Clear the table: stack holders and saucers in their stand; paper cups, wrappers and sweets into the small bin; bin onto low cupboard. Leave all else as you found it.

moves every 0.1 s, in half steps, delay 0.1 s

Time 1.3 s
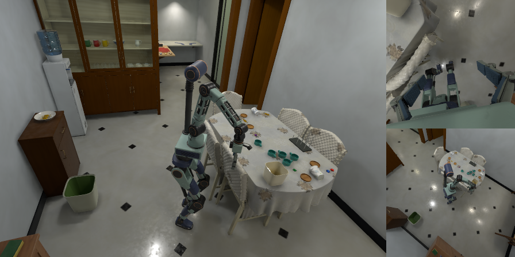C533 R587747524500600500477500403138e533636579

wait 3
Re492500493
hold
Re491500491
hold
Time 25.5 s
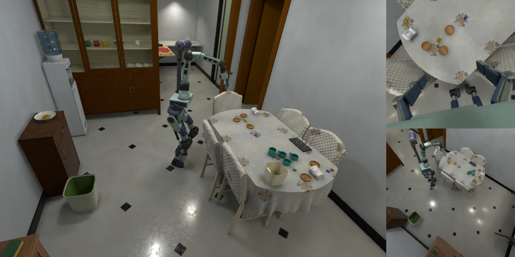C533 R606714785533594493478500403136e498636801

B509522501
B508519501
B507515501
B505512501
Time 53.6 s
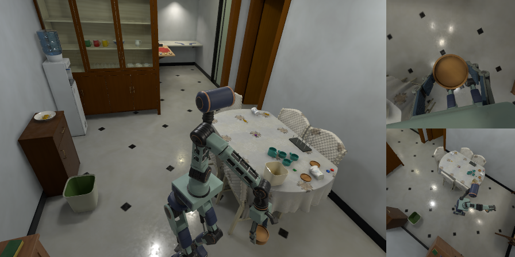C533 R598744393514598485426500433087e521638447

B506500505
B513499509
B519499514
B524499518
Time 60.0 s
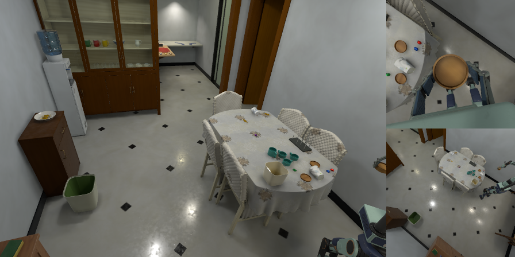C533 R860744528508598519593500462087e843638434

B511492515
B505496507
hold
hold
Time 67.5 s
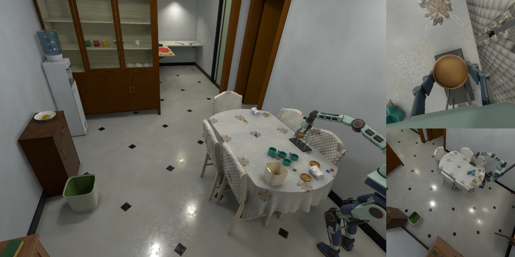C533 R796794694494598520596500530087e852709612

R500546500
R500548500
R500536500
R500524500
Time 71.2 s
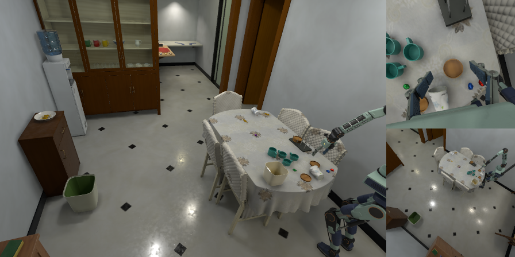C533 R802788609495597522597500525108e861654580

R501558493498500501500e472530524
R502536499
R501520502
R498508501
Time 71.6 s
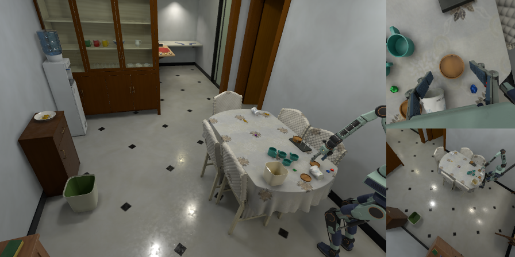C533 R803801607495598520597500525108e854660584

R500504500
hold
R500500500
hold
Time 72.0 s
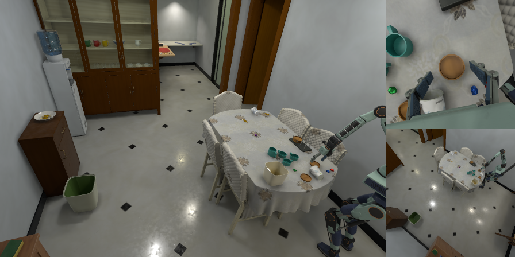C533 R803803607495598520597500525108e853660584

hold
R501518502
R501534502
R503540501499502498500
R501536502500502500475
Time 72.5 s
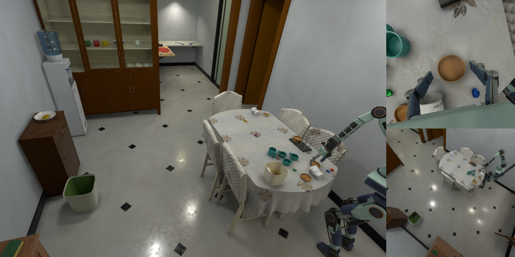C533 R803807607495598520597500525108e850663585

R501524502500500500500
hold
hold
R500500500
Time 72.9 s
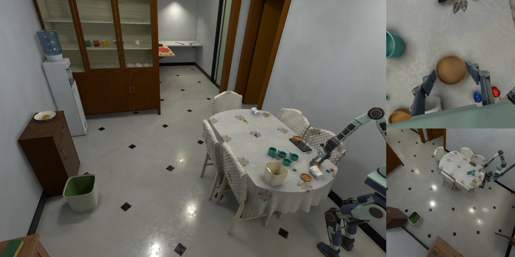C533 R803811607495598520597500524088e847666587

hold
R500500500500500500492
hold
hold
R500472500
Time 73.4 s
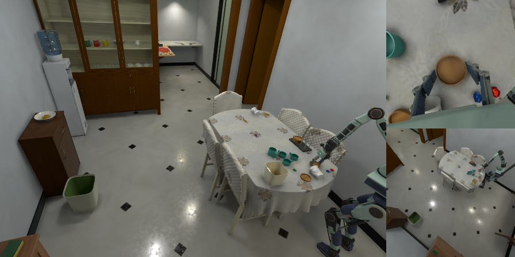C533 R803811607495598520597500524087e847666587

R500442500
R500418500e557454480
R500408500
R501400502
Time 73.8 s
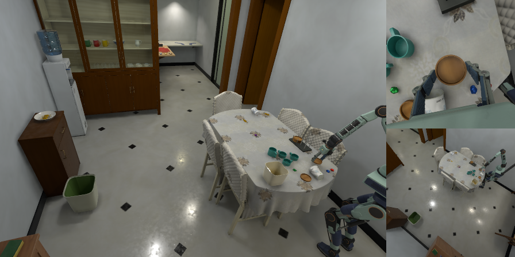C533 R803795607495598521597500524087e857657582

R500398504
R498404521
R497414541e546482485
R496432577498498501500e538504515
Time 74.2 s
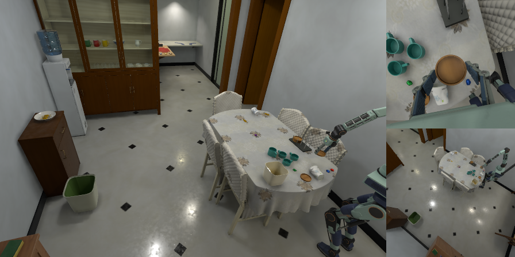C533 R803777610495598521597500524087e866650575

R495454608e523522540
R492472625500498500500e511538557
R493482631e504548562
R493486631503498501500e499554560
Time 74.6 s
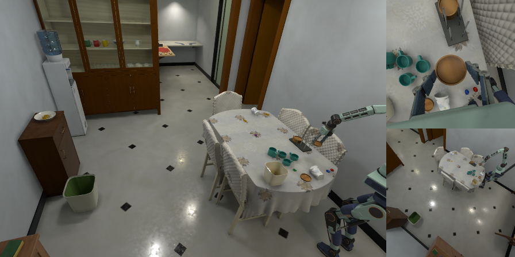C533 R801767633495598519597500526087e872654583

R494486630503498501500e493556556
R494486630503498501500e486562555
R493486631503498501500e477568555
R492486630504498500500e466576551
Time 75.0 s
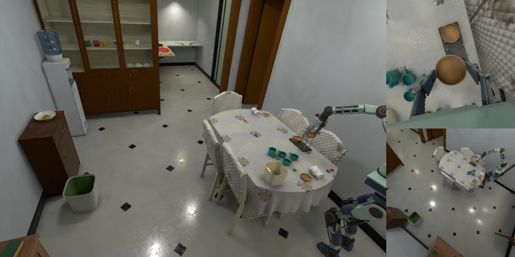C533 R799764661494598518596501528087e870667596

R491490628504498500500
R494508611
R494524596503498501500
R495546571
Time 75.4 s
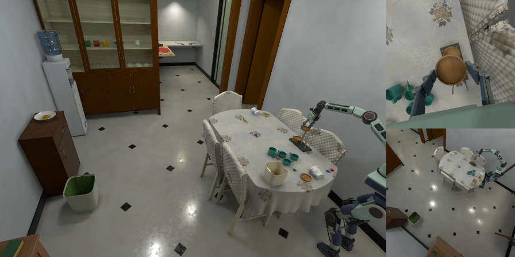C533 R797765689493598518595501530087e857692608

R497580541
R497592517
R497578503
R500552500502500499500
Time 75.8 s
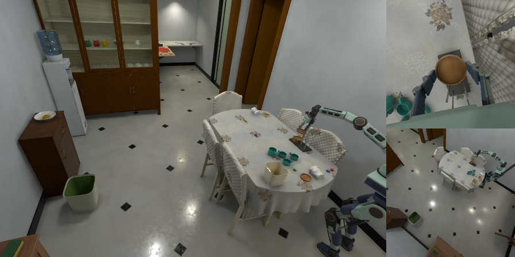C533 R797782694494598519595501530087e853703611

R500532500
R497518499
R497508499
R500504500
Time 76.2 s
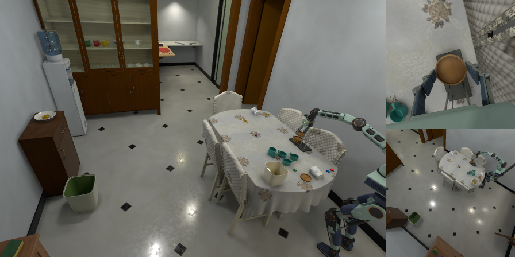C533 R797786694494598519595500530087e853705611

hold
hold
hold
R497512499
R495528498
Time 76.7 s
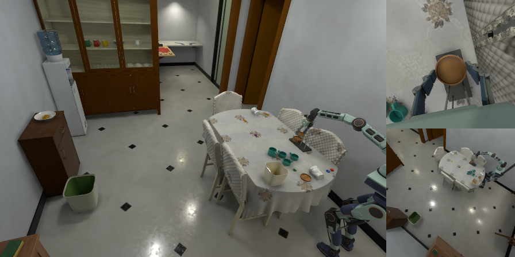C533 R797787695494598519595500530087e853706611

R496536500
R500536500
R502530499
R500526500
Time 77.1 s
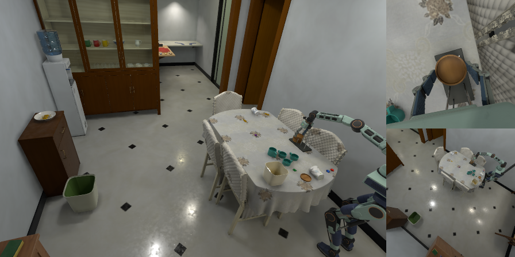C533 R796794694494598519595500530087e852709611

R501520502
R501516502
R501512502
R501510502
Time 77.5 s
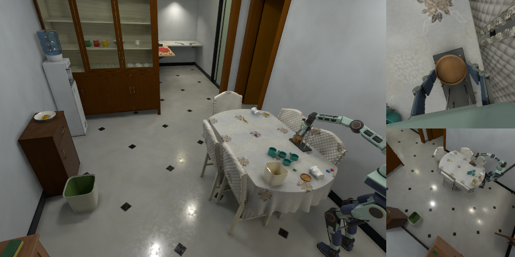C533 R796798694494598519595500530087e851711612

hold
hold
R502502499500500500510
hold
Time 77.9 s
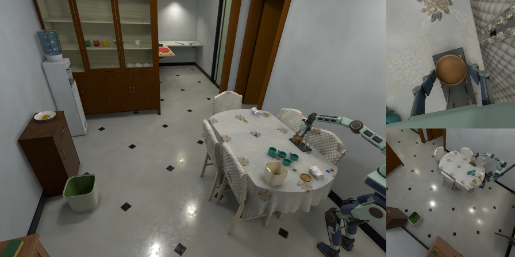C533 R796799694493598519595500530088e852712612

hold
hold
R498500501
hold
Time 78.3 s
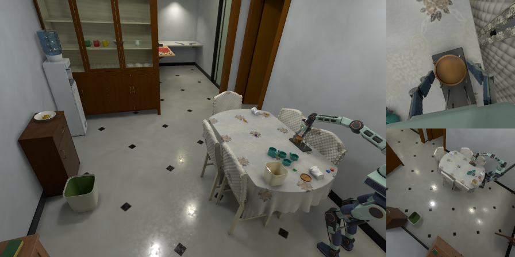C533 R796799694493598519595500530098e852712612

hold
hold
R500464500e508482498
R500424500e510466498
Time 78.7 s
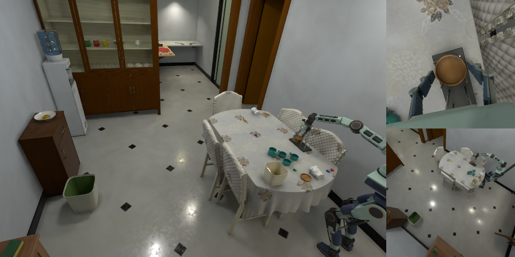C533 R796799694494598519595500530098e851712612

R502390499
R500380496
R495372485500502500500
R488384466500504500500
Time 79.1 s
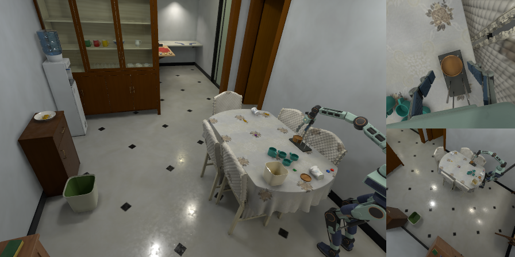C533 R796775694493598520595501530098e853702610

R479430435499510498500
R472478407499514498503
R469508391500516500500e527424468
R469520382498518501500
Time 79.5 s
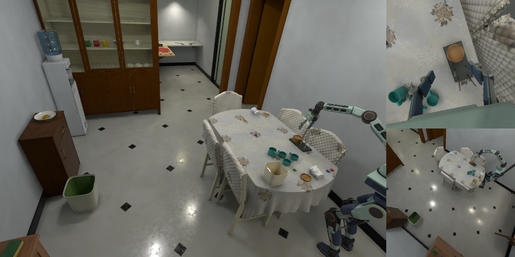C533 R791763678496598521598500522100e856684604

R466528375497518499500
R463530374497518499500
R464530375498518501500
R467530376498518501500e474468463
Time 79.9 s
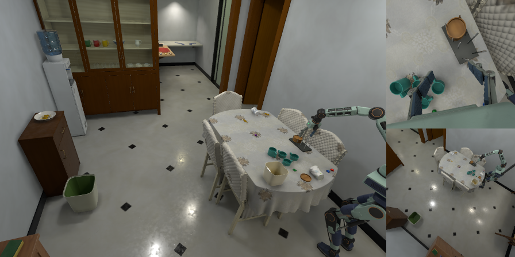C533 R784770648498598522600500506101e855668593

R467530376497518499503e469474466
R465530377497518499500e462480465
R465528377497518499500e458484462
R467528376497518499500e456490461
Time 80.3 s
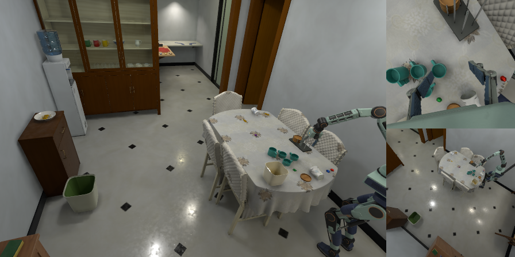C533 R778775624501598521600500494104e850664587

R466530375500518500500e453494460
R466530379500518500503
R464530375497518499500
R467530376497518499500
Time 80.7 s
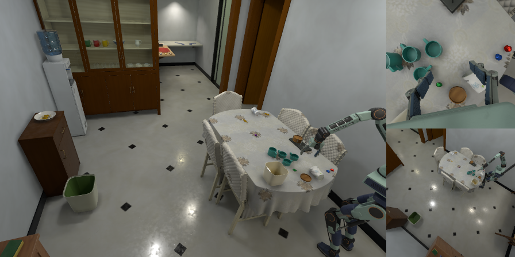C533 R770782597504598521598500480107e840662577

R468532378500518500500
R468534383500518500500e445518462
R473542400498516501500
R480550428498510501500
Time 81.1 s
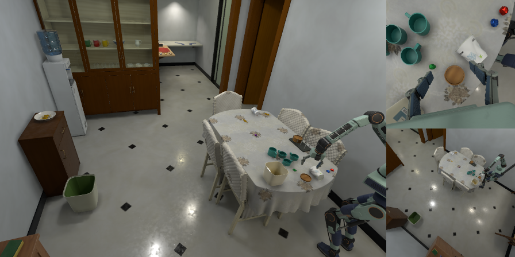C533 R764789571507598520594500467107e827665568

R488552455498506501500
R493550475
R498538492
R499524498500500500500
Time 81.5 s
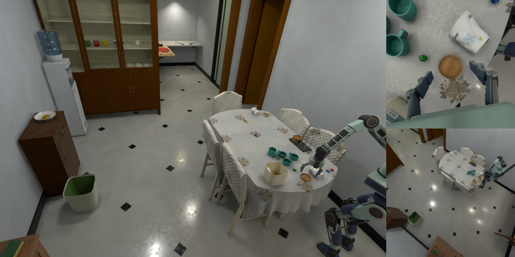C533 R761800563508598520593500463107e818671564

R500512500
R500506500
hold
hold
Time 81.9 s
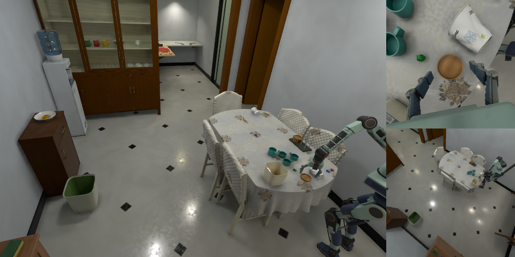C533 R761802562508598520593500463107e817673563

R498518505
R497538508498500501500
R496544506e485528511
R497536503501500502476e488524508
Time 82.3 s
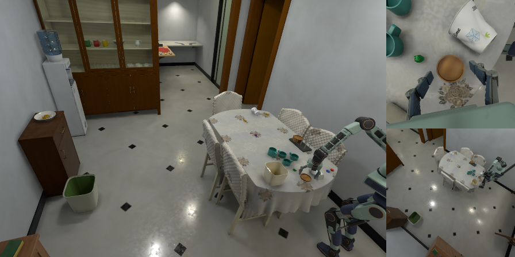C533 R761808563508598519593499463107e815676564

R500522500
hold
R500502500
hold
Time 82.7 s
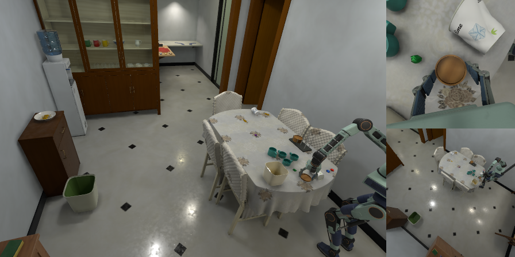C533 R761812564508598519593500463087e813679565

hold
R500500500500500500493
R500500500500500500504
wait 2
R500472500
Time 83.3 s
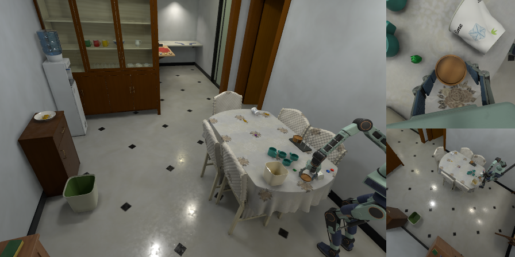C533 R761812564508598519593500463087e813679565

R501442502
R502418508
R503410521500498500500
R505414548499494498500e551458520
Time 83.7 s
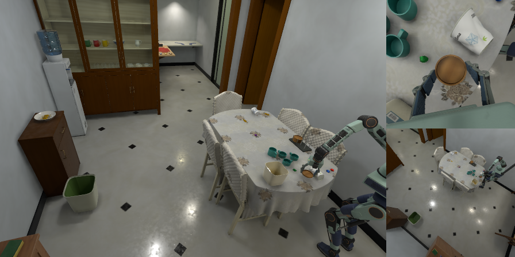C533 R761798565507598520593501463087e818672564

R509428577499490498500e551470534
R513450604499486498500e550484541
R514468621500484500500e545494545
R517476627500484500500e542502547
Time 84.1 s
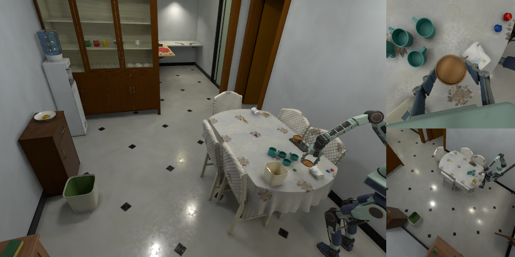C533 R763784583506598520596500472087e829665571

R518478628500484500500e539506546
R520478628503482501500e538510544
R520476628503482501500e538512544
R524474623500482500500e537516542
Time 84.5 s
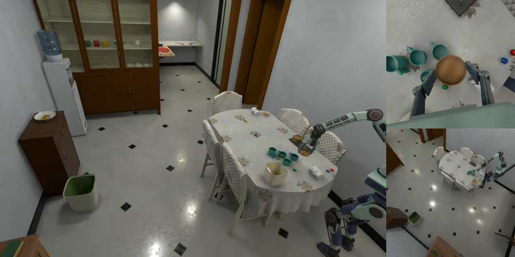C533 R767779611503598520599500484087e838667581

R528474626500482500500e537520542
R532474626503482501500e536522540
R535476623503482501500
R538474621503482501500
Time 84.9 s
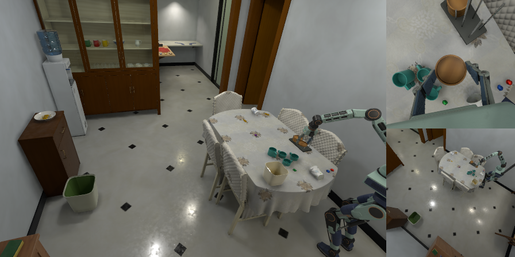C533 R773774638500598520600500498087e846671591

R542474619503482501500
R550472618502480499500
R551472615502480499500
R554472616503480501500e522548538
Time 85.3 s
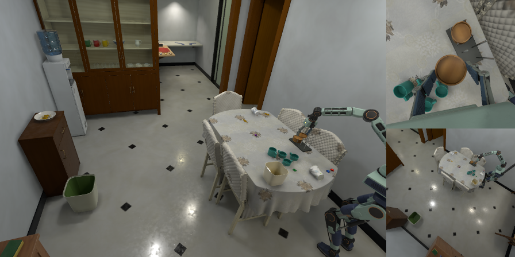C533 R782768664498598520599500513087e852678599

R555478613503480501500
R556498611502480499500
R545524598502484499500
R527564563502490499500
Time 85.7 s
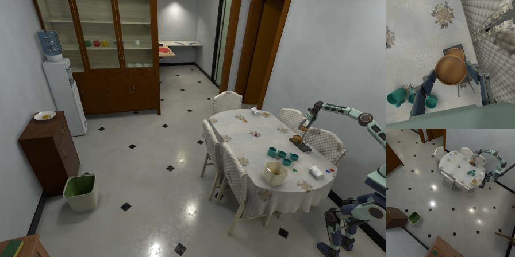C533 R794765689494598519596501527087e854691607

R510590526
R501586506
R498564501
R500540500
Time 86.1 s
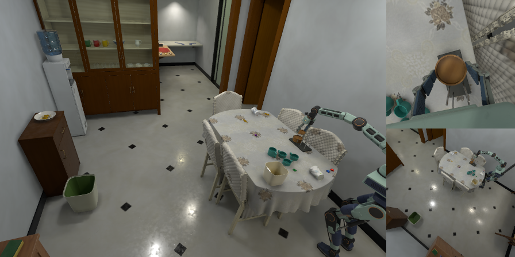C533 R796782694494598519595500530087e852704610

R499524498
R499510498
R500504500
hold
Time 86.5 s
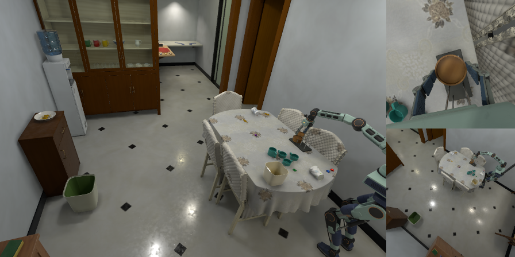C533 R796787694494598520595500530087e852706611

hold
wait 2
R497514499
R497528497
R497536499
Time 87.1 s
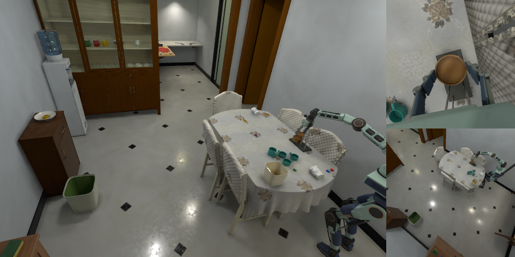C533 R796788694494598519595500530087e852706611

R500534500
R500524500
R500512500
R500506500
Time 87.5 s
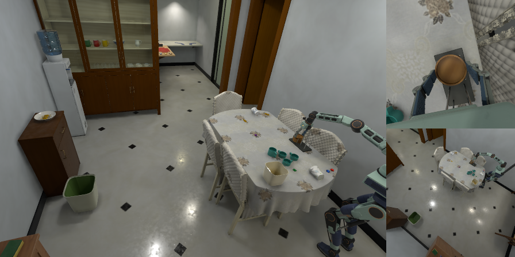C533 R796795694494598519595500530087e852710612

R500508500
R500508500
R500506500
R500504500
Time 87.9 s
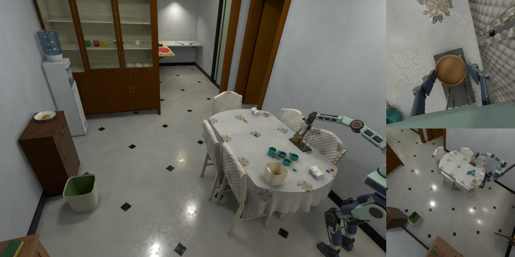C533 R796796694494598519595500530087e852710612

hold
hold
R500502500500500500510
hold
hold
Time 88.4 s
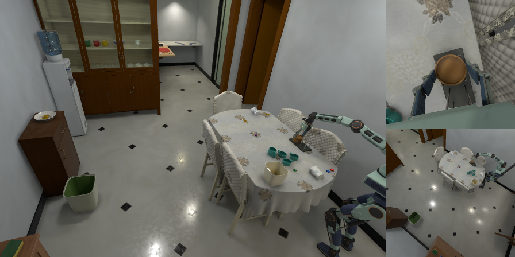C533 R796797694494598520595500530087e851710612

hold
hold
hold
R500466500
R499430498e510468498
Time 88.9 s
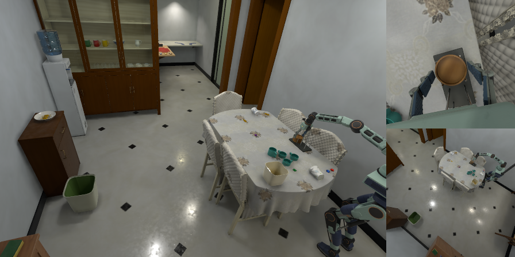C533 R796797694494598520595500530097e851711612

R490402489
R476398478496500500500
R448418454493502499500
R429452432492504497500
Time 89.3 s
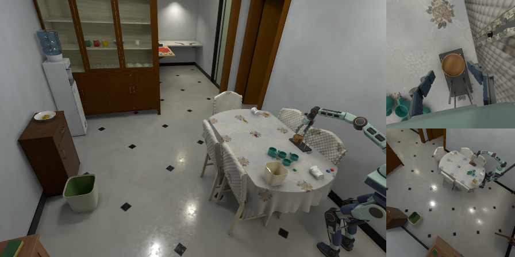C533 R794778692494598519595500530097e852702610

R419478416489506496500
R420492409489506496497
R427498399490506498500
R440496394490504498500e492466482
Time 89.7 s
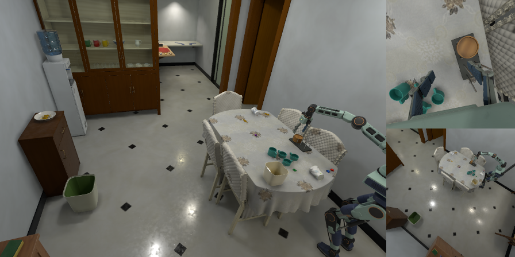C533 R777771675497599513596500526096e842697604

R453496389488504499500e502462481
R460498386489504501500e502456481
R465498382491504500500e503454479
R470502384490504498500e501462478
